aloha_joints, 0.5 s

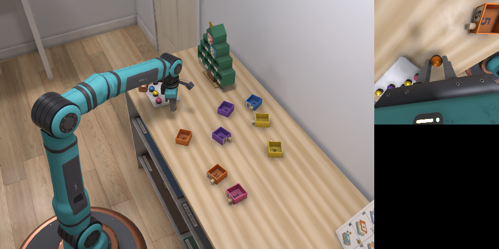R joints -10 2 107 0 70 -125, 655 101 71, 1 0 -100, -71 -70 0, 29. Base. Camera -168 -968 1322, 45 54 -71, 75 -67 -3
[-0.171, 0.033, 1.870, -0.006, 1.227, -2.180, 0.26, 0.000, 0.000, 0.000]

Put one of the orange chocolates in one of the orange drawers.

[0.055, -0.065, 1.981, 0.006, 1.224, -2.168, 0.24, 0.000, 0.000, 0.000]
